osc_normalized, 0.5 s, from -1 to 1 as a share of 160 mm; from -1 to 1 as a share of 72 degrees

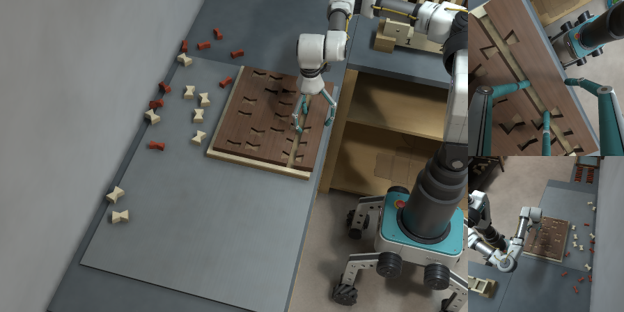R 473 41 842, -13 2 -99, -51 86 8, 85, tips 0 -46 199, 45 26 200, -42 25 199. Base. Camera 391 1369 2259, 15 -61 -78, -96 -27 2

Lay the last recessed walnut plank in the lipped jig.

[0.007, 0.002, 0.087, 0.001, -0.235, -0.002, 0.01, 0.000, -0.008, 0.002, -0.017, -0.008, -0.002, -0.001, 0.005, 0.000, 0.000, 0.000, 0.000]
